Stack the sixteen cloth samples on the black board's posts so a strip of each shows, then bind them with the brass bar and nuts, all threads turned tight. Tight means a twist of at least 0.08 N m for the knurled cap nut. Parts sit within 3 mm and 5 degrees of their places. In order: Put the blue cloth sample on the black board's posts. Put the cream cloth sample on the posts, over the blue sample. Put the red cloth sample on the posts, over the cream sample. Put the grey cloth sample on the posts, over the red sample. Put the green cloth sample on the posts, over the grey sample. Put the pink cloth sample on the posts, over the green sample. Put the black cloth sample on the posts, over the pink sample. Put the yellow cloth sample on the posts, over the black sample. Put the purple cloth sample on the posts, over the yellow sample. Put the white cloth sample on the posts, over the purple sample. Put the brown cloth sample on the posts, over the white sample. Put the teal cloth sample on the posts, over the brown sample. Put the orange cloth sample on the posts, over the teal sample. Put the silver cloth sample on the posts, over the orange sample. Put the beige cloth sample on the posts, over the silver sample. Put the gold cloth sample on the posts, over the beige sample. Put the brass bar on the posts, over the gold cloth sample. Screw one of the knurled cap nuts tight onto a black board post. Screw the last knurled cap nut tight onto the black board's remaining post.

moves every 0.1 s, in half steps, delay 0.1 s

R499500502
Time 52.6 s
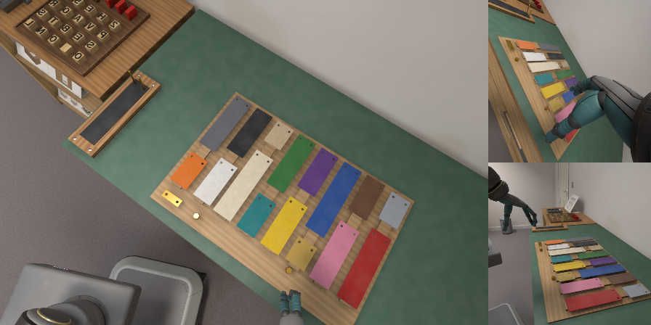C570 R522647231500600500521500598081t513490603i518589604m503590605e443612211

B501496496
B504487486
R503500502 B508474471
B512461457
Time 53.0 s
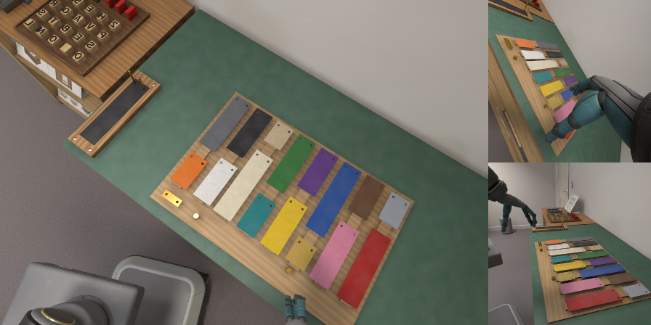C570 R528646227500600500525500597081t513490603i518589604m503590605e448612210

B515450446
B516442438
B517438434
B517438433
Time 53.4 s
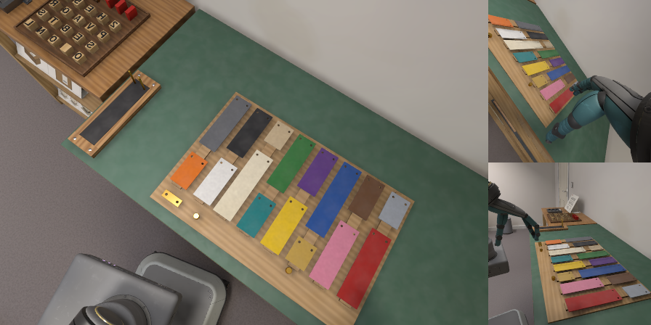C570 R553647207500600500541500591081t513490603i518589604m503590605e472612203

B516441436
B514447443
B513456453
B510468465
